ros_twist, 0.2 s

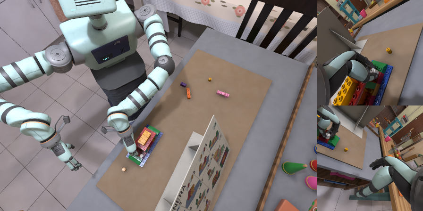R 520 -354 150, 0 0 -100, 100 0 0, 76, tips 12 -5 104, 17 84 105, 3 84 105. L 596 -146 62, 3 -3 -100, -100 3 -3, 8, tips 13 -27 104, 18 -49 106, 3 -46 105. Base. Camera 802 -76 819, -41 17 -90, 50 86 -6

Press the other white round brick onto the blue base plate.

right_twist: {linear: {x: 0.000, y: 0.000, z: 0.000}, angular: {x: 0.00, y: 0.00, z: 0.00}}
right_gripper: {position: 0.077}
right_thumb: {thumb_x: 0.000, thumb_y: 0.000, thumb_z: 0.000}
right_index: {index_x: 0.000, index_y: 0.000, index_z: 0.000}
right_middle: {middle_x: 0.000, middle_y: 0.000, middle_z: 0.000}
left_twist: {linear: {x: -0.003, y: 0.002, z: -0.026}, angular: {x: -0.02, y: 0.01, z: 0.00}}
left_gripper: {position: 0.000}
left_thumb: {thumb_x: 0.000, thumb_y: 0.000, thumb_z: 0.000}
left_index: {index_x: 0.000, index_y: 0.000, index_z: 0.000}
left_middle: {middle_x: 0.000, middle_y: 0.000, middle_z: 0.000}
cmd_vel: {linear: {x: 0.000, y: 0.000}, angular: {z: 0.00}}
